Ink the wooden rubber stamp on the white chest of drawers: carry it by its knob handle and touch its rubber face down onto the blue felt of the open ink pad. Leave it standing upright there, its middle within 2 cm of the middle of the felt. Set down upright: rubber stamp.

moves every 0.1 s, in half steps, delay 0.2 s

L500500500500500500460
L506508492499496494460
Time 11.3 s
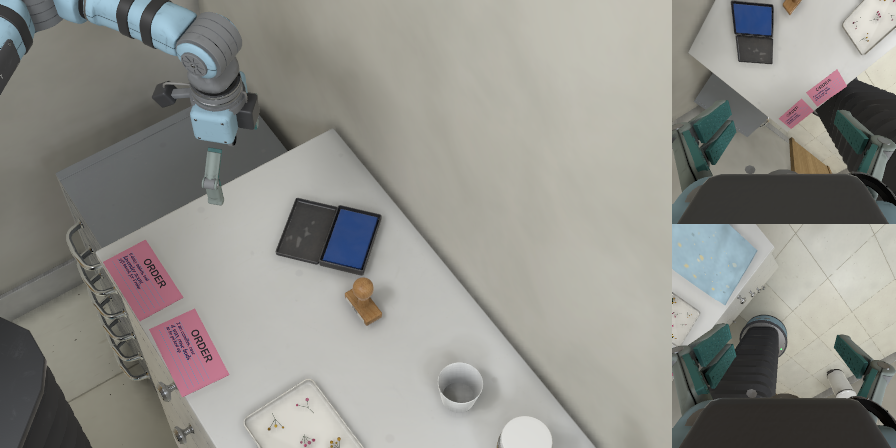C557 R475807293500600500478500402120e419768306 L451804472500600500478500402120e395744494

Re500500500 L515524484500492487460e499546502
L530544470501484478460e505614494
L546560459504472471476
L559566452505464464500
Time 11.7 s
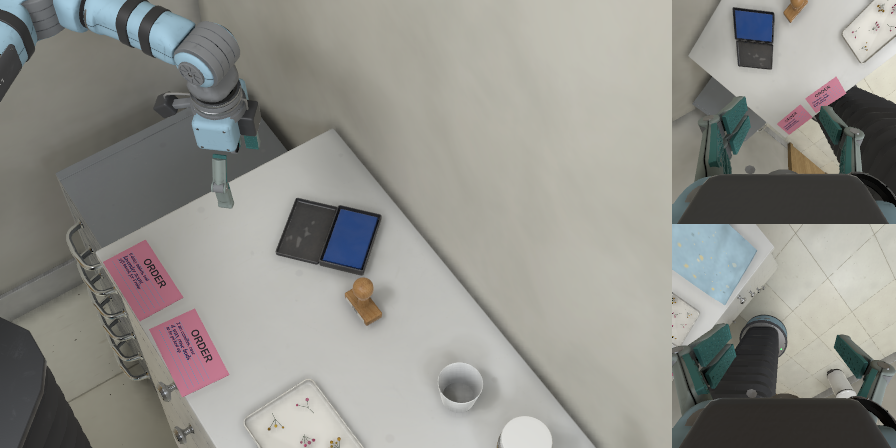C557 R475807293500600500478500402120e419768306 L454809469508600500484502401070e395755494

L563566450504460461500
L560564453503458460500
L554560458503458460500
L554562461503458460500
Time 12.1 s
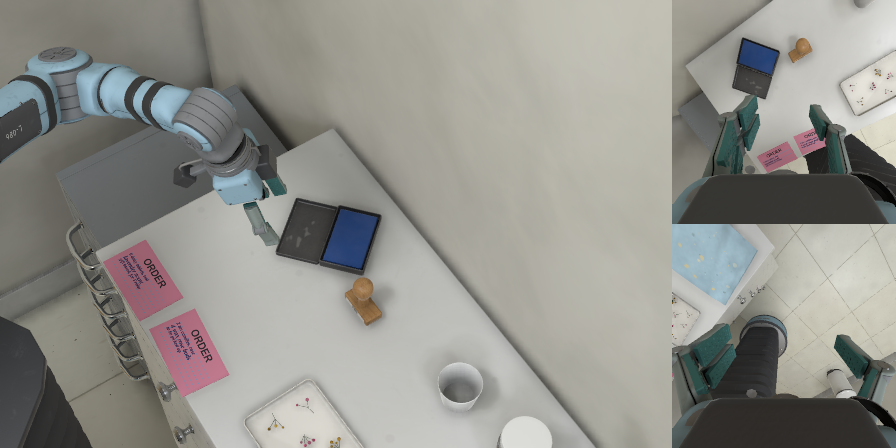C557 R475807294500600500478500402120e419768306 L466823459532595509512505401066e398787482

L555564464503458462500
L553566470504464468500
L552570474506470472500
L542560484507480480500
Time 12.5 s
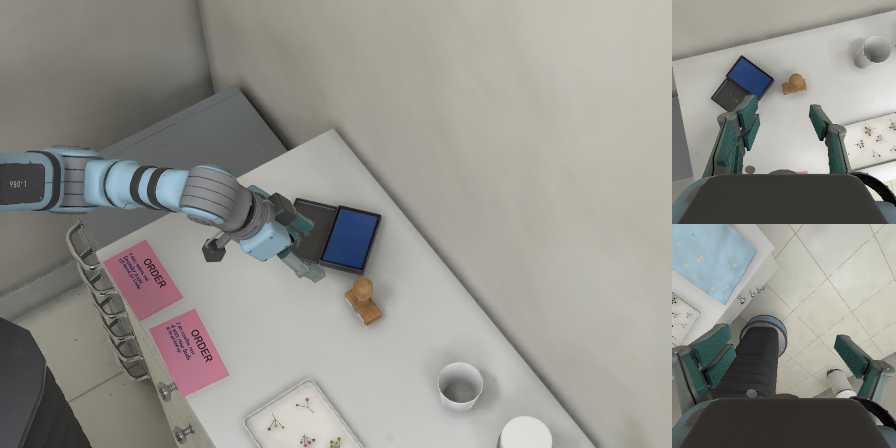C557 R475807293500600500478500402120e419768306 L478836452549584522540500409066e397809460

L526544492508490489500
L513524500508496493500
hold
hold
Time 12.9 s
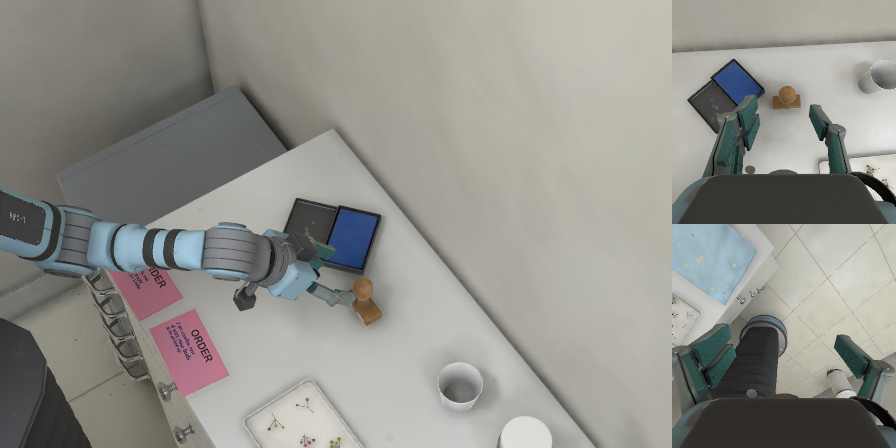C557 R475807293500600500478500402120e419768306 L485846450554578531549500413066e397815447

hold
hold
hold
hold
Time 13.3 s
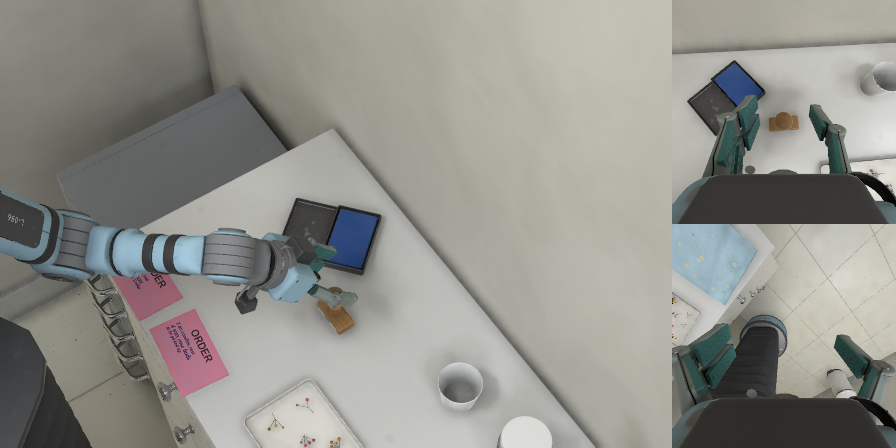C557 R475807294500600500478500402120e419768306 L485846450555577531549500413066e396815446

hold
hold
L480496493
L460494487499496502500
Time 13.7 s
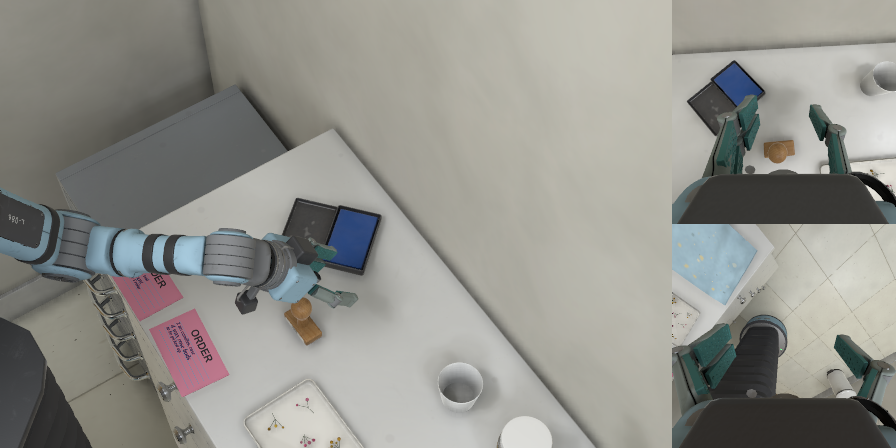C557 R475807293500600500478500402120e419768306 L485846450555577531549500413066e396815446

L437492480499492502500
L428492476498490503500
L438492479
L460496487499496502500
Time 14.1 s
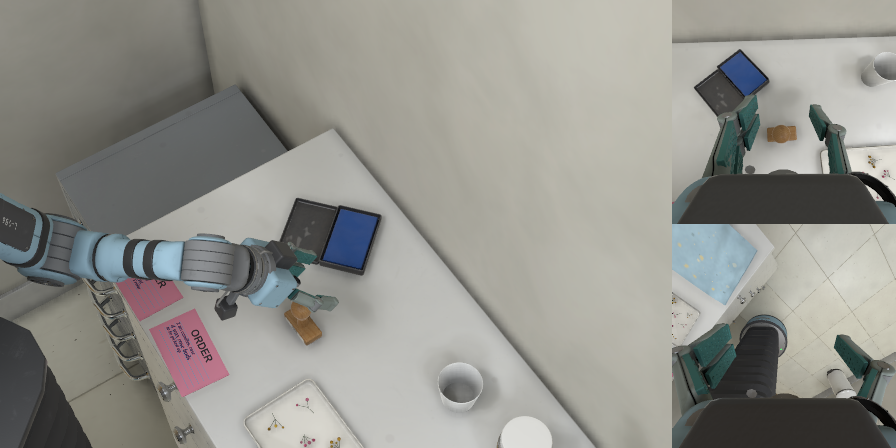C557 R475807293500600500478500402120e419768306 L474844447553578533553500415066e389818445

L480500493
L494500498
hold
hold
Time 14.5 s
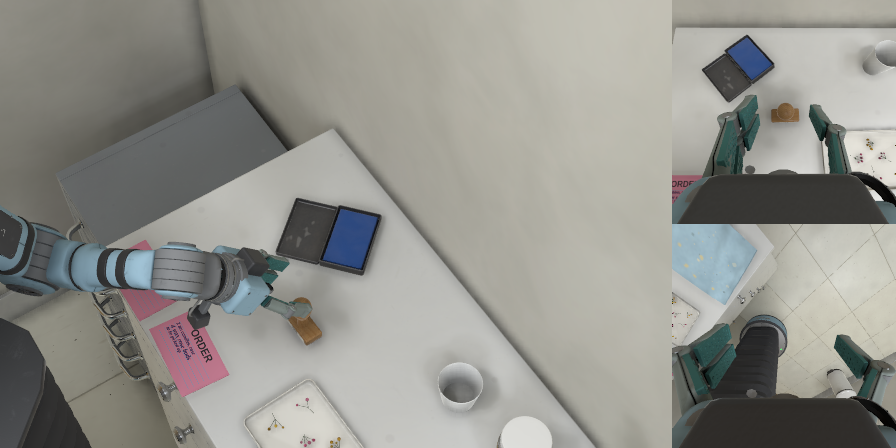C557 R475807293500600500478500402120e419768306 L468844445552579533554500416066e385819444

L502514501
L506528502
L510546503
L512556504
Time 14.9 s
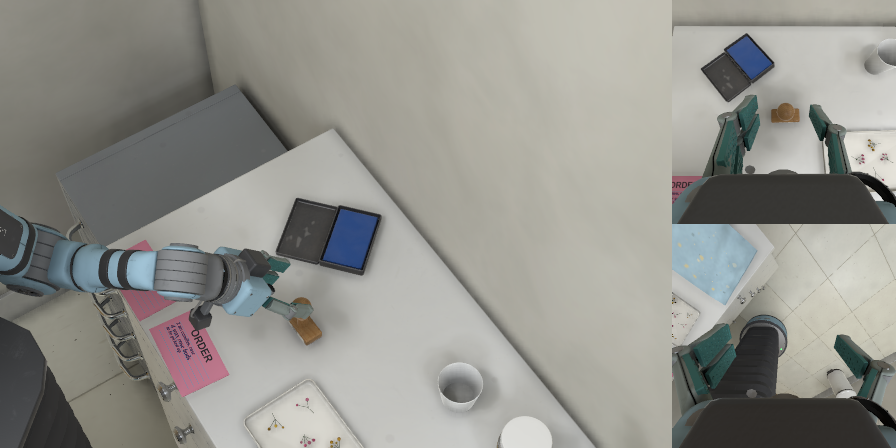C557 R475807293500600500478500402120e419768306 L469846445552579533554500416066e385819443

L511556506
L508544506
L505532504
L502520501
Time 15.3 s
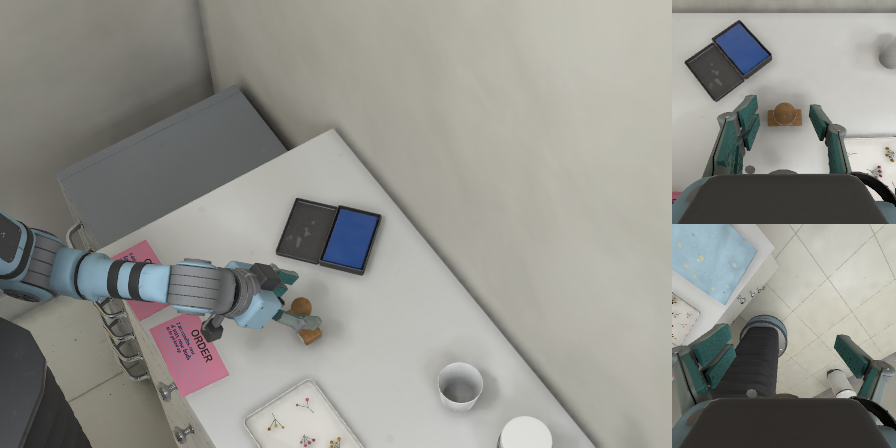C557 R475807293500600500478500402120e419768306 L472857446552579533554500416066e384820442

L500508500
hold
L500500500
hold
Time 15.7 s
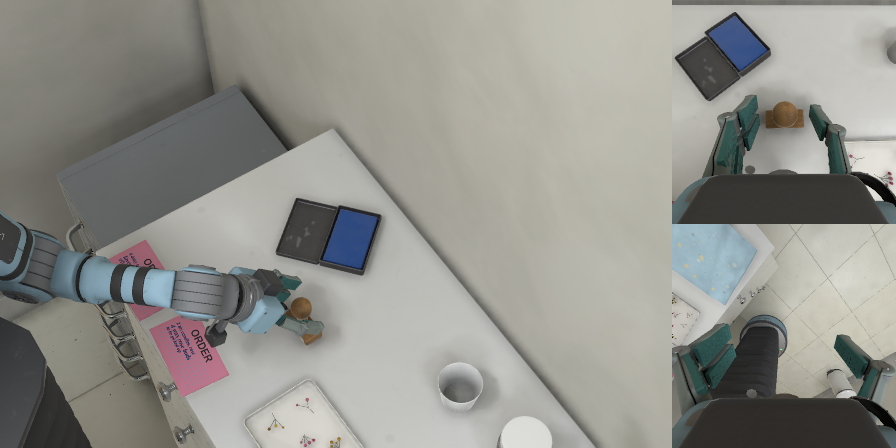C557 R475807293500600500478500402120e419768306 L472860446552579533554500416066e384820441

L500500500500500503460
L500500500500500503460
L500500500500500500460
L500500500498500499460
L500498500500500500470
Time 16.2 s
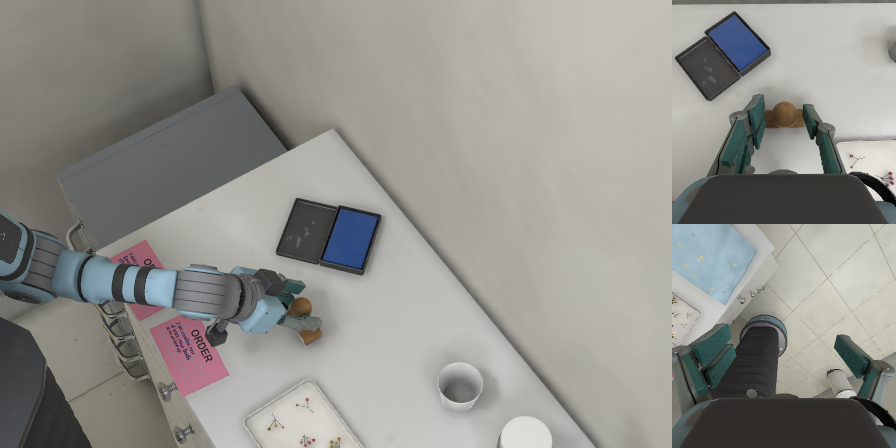C557 R475807293500600500478500402120e419768306 L472860446551579533554500416030e384820441

hold
hold
hold
L499482502500502500500
L502464507500506500500
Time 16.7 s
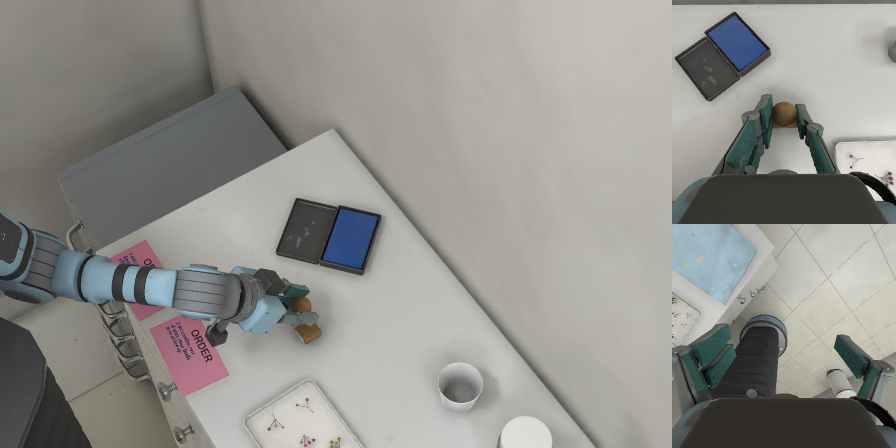C557 R475807293500600500478500402120e419768306 L472860446551579533554500416029e384820441

L512452527500516500500
L522452547500528500500
L527464558500536500500
L528480559500536500500
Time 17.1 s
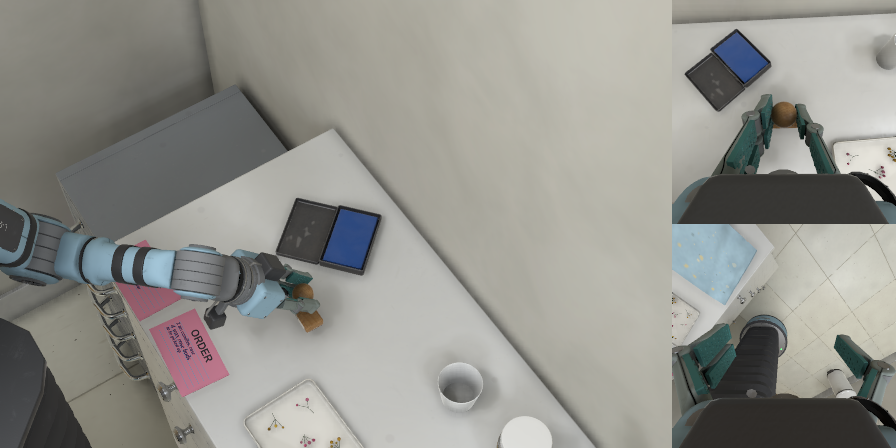C557 R475807293500600500478500402120e419768306 L474851451555579527544500410029e386816453

L528490556500536500500
L525496554500536500500
L523500552501536498500
L525500554500536497500
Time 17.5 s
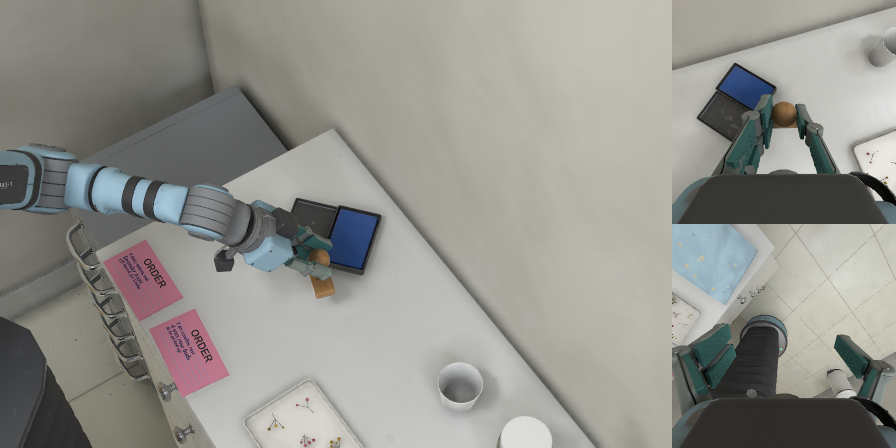C557 R475807294500600500478500402120e419768306 L480849463559580512520500402029e388804471

L523504552500534500500
L523506552500532500500
L523508550501526498500
L521510546501522498500
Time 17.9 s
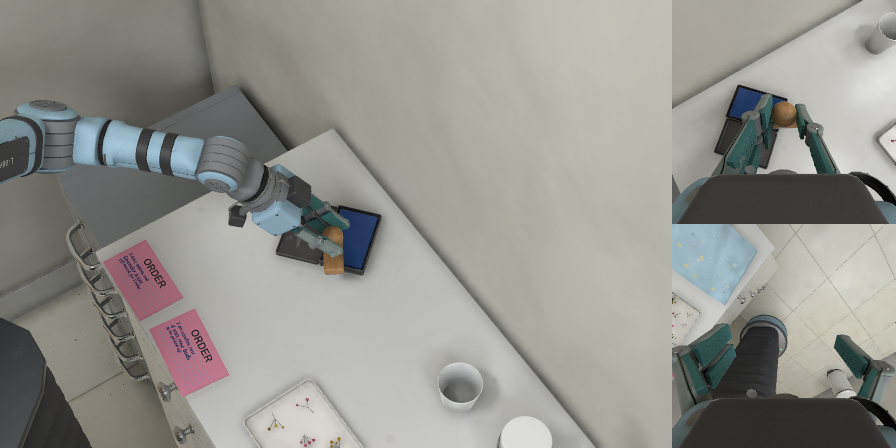C557 R475807293500600500478500402120e419768306 L485850473560580496494500400029e391795479

L519512542501518498500
L516514535501514498500
L511516526
L507516518503502500500
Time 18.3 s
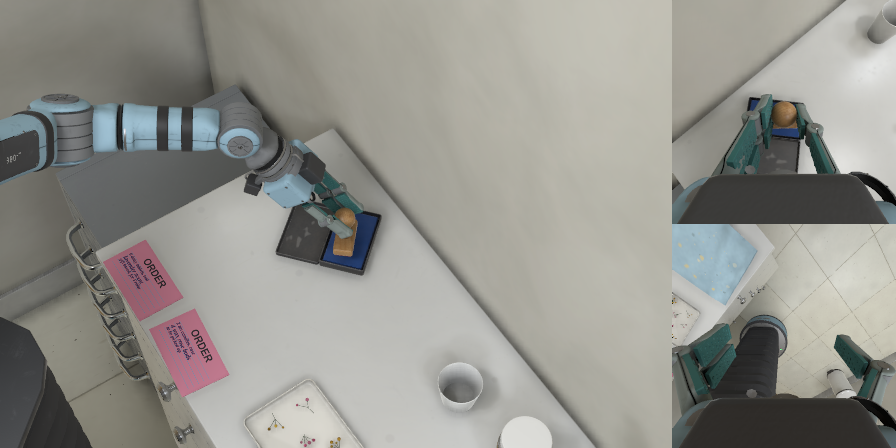C557 R475807294500600500478500402120e419768306 L489852482560579487480499402029e397794478

hold
hold
hold
hold
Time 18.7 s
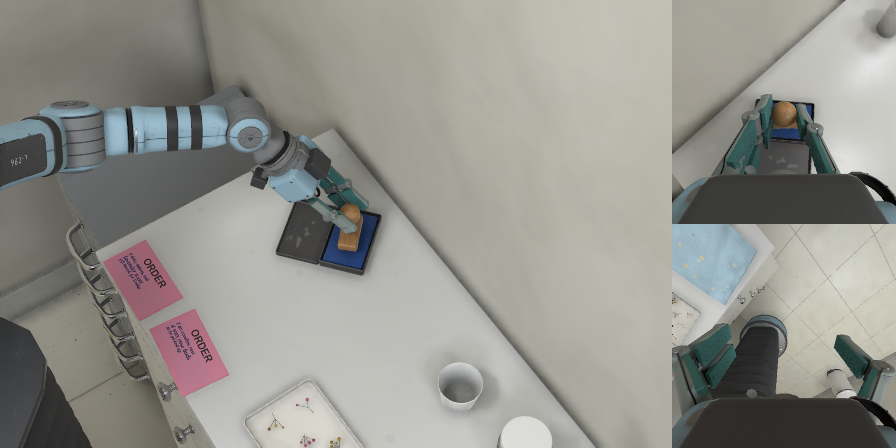C557 R475807294500600500478500402120e419768306 L490854484560579488480500402029e399795476

hold
L499504502
L499508502499500502500
L500510500
L498510499
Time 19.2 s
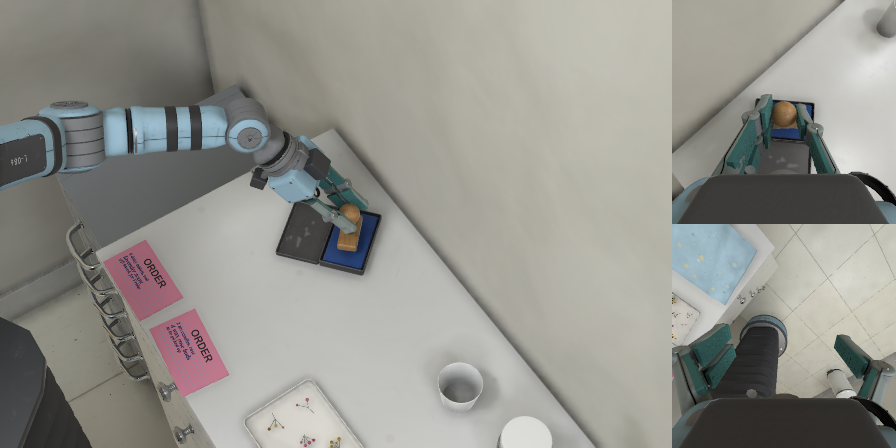C557 R475807293500600500478500402120e419768306 L490855484560579488479500402029e399795476

L498510499502500501500
L498508499
L500500500500500500500
hold
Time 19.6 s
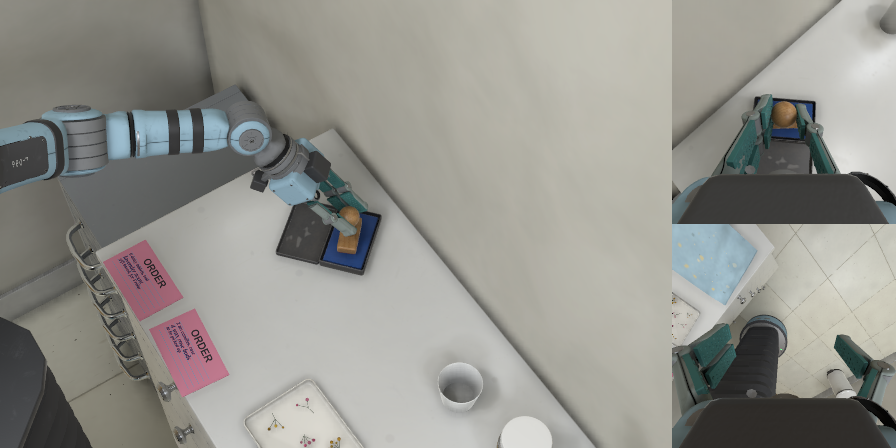C557 R475807293500600500478500402120e419768306 L490856484560579488479500402029e400795475

hold
hold
hold
hold
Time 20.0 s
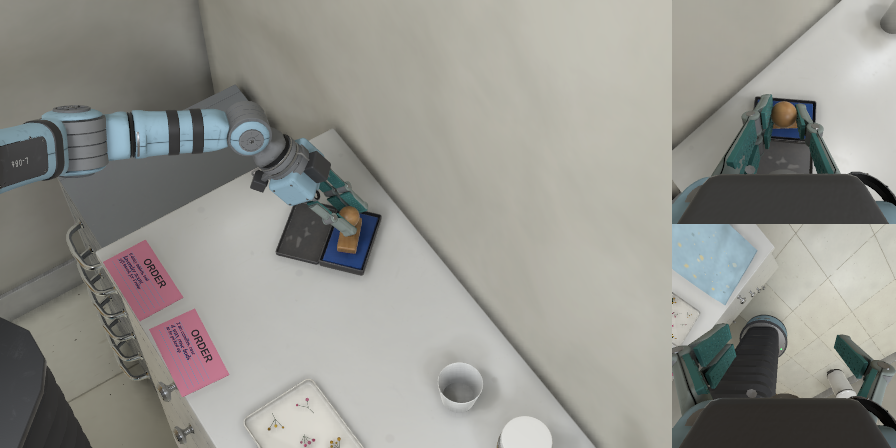C557 R475807294500600500478500402120e419768306 L490856484560579488479500402029e400795475

L498500499499500502540
L500500500499500502540
L500498500500500500540
L500500500500500500528
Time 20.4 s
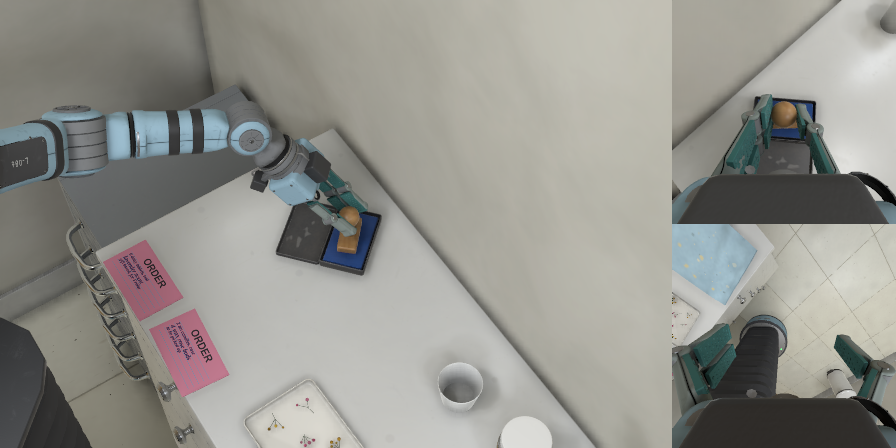C557 R475807293500600500478500402120e419768306 L490856484559579487479500402039e400795475

L498500499
hold
L497498500
L490486503
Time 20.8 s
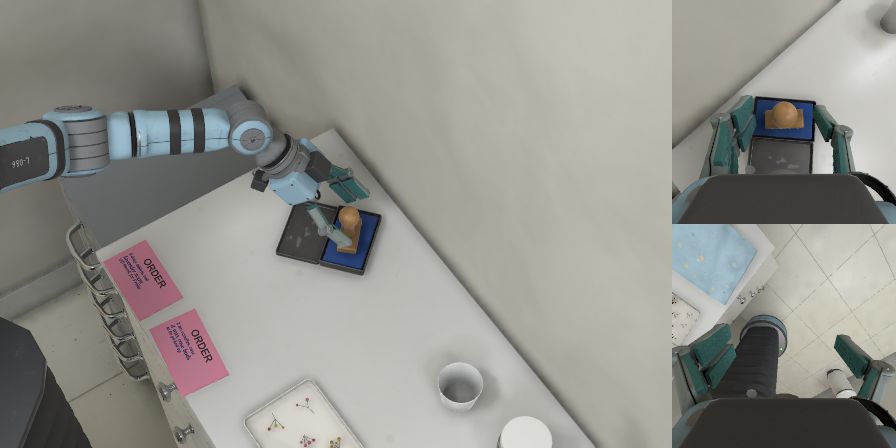C557 R475807293500600500478500402120e419768306 L490857484559579487479500402076e400795475

L481470506
L467444510502496501500
L459422512502492504500
L462416507500490507500
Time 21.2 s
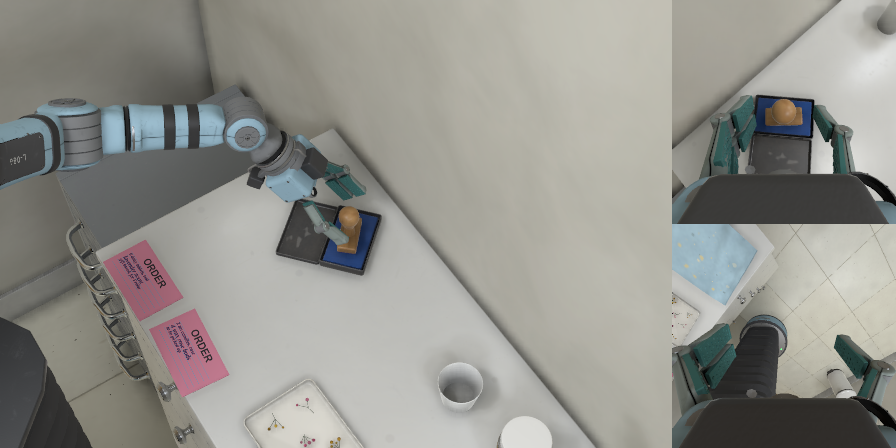C557 R475807293500600500478500402120e419768306 L487852485559580488480500402076e394791481

L470422503498488509500
L483442502500492507500
L493462500499496504500
L497482500
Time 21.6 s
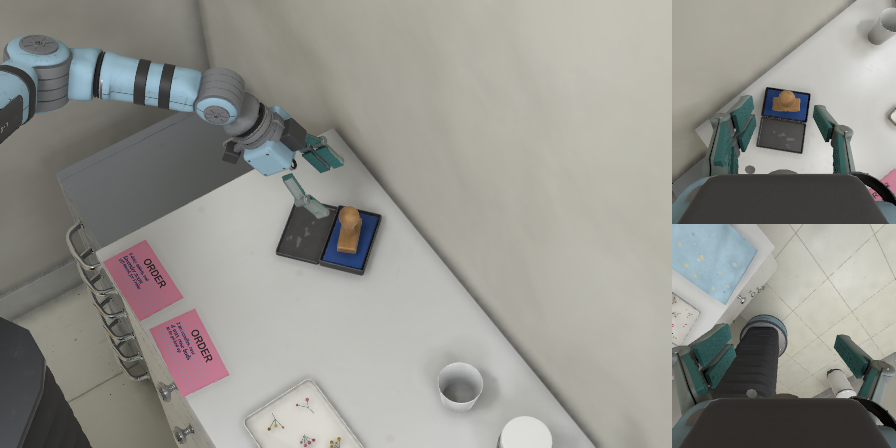C557 R475807294500600500478500402120e419768306 L480836487557582494489501401076e390772493

L498494499
hold
hold
hold
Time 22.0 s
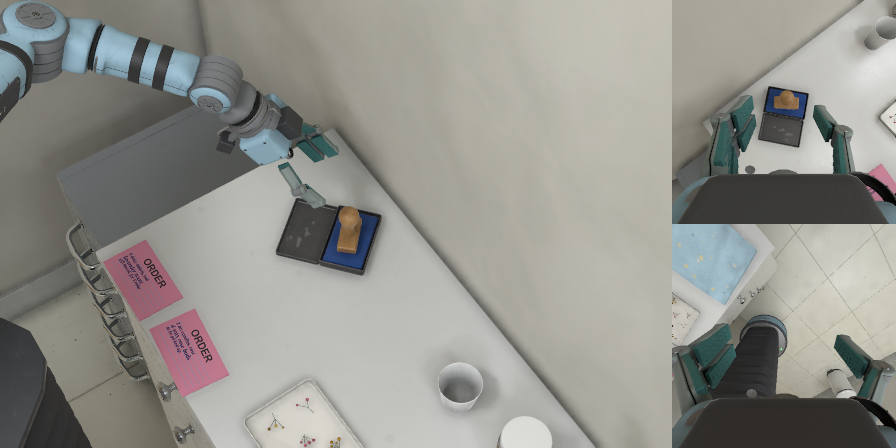C557 R475807293500600500478500402120e419768306 L480833486556583494490500401076e390767494

hold
hold
hold
hold
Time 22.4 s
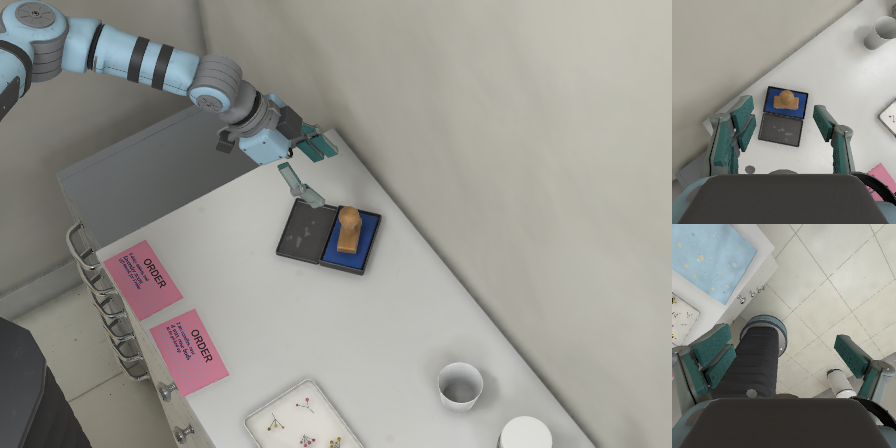C557 R475807293500600500478500402120e419768306 L480833487556583494489500401076e390767494

hold
hold
hold
hold
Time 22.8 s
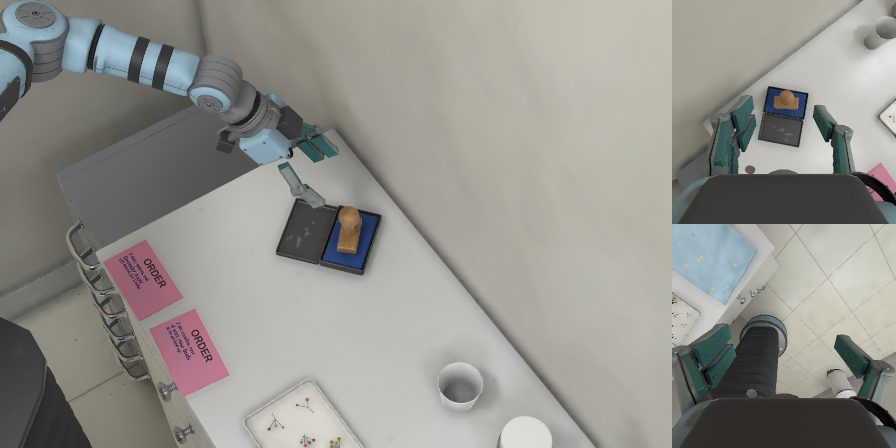C557 R475807294500600500478500402120e419768306 L480833487556583494489500401076e390767494

hold
hold
hold
hold
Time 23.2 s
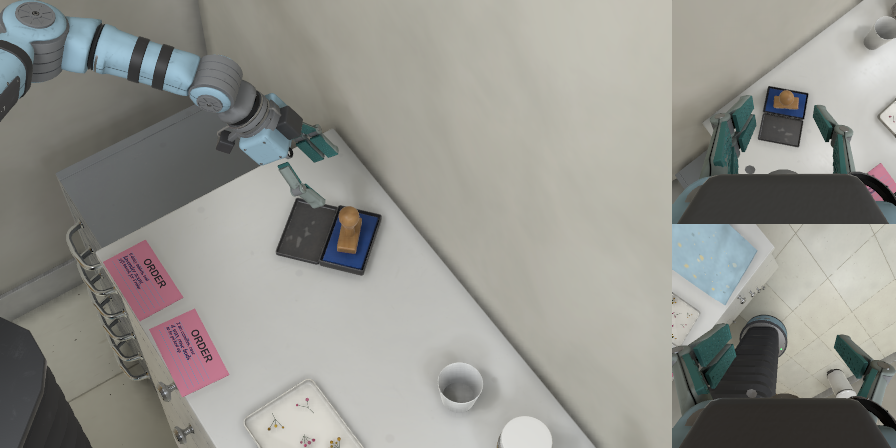C557 R475807294500600500478500402120e419768306 L480833487556583494489500401076e390767494

done
